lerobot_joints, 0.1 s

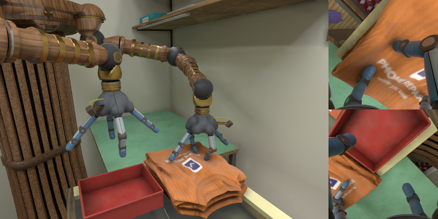R joints 40 91 -100 128 84 -82 -56, 505 -92 1078, 0 0 -100, -82 58 0, 129, tips 0 -75 179, 146 0 158, 0 74 179, -146 0 157. L joints 42 80 -105 93 79 -76 -159, 702 201 944, 0 0 -100, 84 -55 0, 54, tips 0 37 178, 143 0 160, -1 -37 179, -145 0 158. Torso joints 452. Base. Camera 969 -572 1377, -48 83 -28, 87 49 -3
{"right_j1.pos": 40.1, "right_j2.pos": 90.8, "right_j3.pos": -100.4, "right_j4.pos": 128.4, "right_j5.pos": 83.8, "right_j6.pos": -81.5, "right_j7.pos": -55.8, "right_grip.pos": 66, "right_thumb_x.pos": 0.0, "right_thumb_y.pos": -75.0, "right_thumb_z.pos": 179.2, "right_index_x.pos": 145.6, "right_index_y.pos": 0.0, "right_index_z.pos": 157.8, "right_middle_x.pos": 0.2, "right_middle_y.pos": 73.9, "right_middle_z.pos": 179.3, "right_ring_x.pos": -146.3, "right_ring_y.pos": -0.1, "right_ring_z.pos": 157.3, "left_j1.pos": 41.6, "left_j2.pos": 79.8, "left_j3.pos": -105.3, "left_j4.pos": 93.4, "left_j5.pos": 78.5, "left_j6.pos": -75.6, "left_j7.pos": -158.5, "left_grip.pos": 28, "left_thumb_x.pos": 0.0, "left_thumb_y.pos": 36.7, "left_thumb_z.pos": 178.5, "left_index_x.pos": 143.1, "left_index_y.pos": -0.1, "left_index_z.pos": 160.1, "left_middle_x.pos": -0.6, "left_middle_y.pos": -37.0, "left_middle_z.pos": 178.6, "left_ring_x.pos": -145.2, "left_ring_y.pos": -0.1, "left_ring_z.pos": 158.4, "t1.pos": 452.4, "forward.pos": 0.0, "left.pos": 0.0, "turn_left.pos": 0.0}

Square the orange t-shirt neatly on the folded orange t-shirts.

{"right_j1.pos": 40.0, "right_j2.pos": 90.8, "right_j3.pos": -100.3, "right_j4.pos": 128.4, "right_j5.pos": 83.8, "right_j6.pos": -81.5, "right_j7.pos": -55.8, "right_grip.pos": 66, "right_thumb_x.pos": 0.0, "right_thumb_y.pos": -75.2, "right_thumb_z.pos": 179.2, "right_index_x.pos": 145.6, "right_index_y.pos": 0.0, "right_index_z.pos": 157.7, "right_middle_x.pos": 0.2, "right_middle_y.pos": 74.3, "right_middle_z.pos": 179.3, "right_ring_x.pos": -146.3, "right_ring_y.pos": -0.1, "right_ring_z.pos": 157.5, "left_j1.pos": 41.7, "left_j2.pos": 79.7, "left_j3.pos": -105.3, "left_j4.pos": 92.8, "left_j5.pos": 78.5, "left_j6.pos": -75.5, "left_j7.pos": -159.1, "left_grip.pos": 28, "left_thumb_x.pos": 0.0, "left_thumb_y.pos": 36.9, "left_thumb_z.pos": 178.8, "left_index_x.pos": 147.4, "left_index_y.pos": -0.1, "left_index_z.pos": 155.9, "left_middle_x.pos": 0.3, "left_middle_y.pos": -37.1, "left_middle_z.pos": 178.4, "left_ring_x.pos": -146.2, "left_ring_y.pos": -0.2, "left_ring_z.pos": 157.7, "t1.pos": 452.2, "forward.pos": -0.1, "left.pos": 0.0, "turn_left.pos": 0.0}
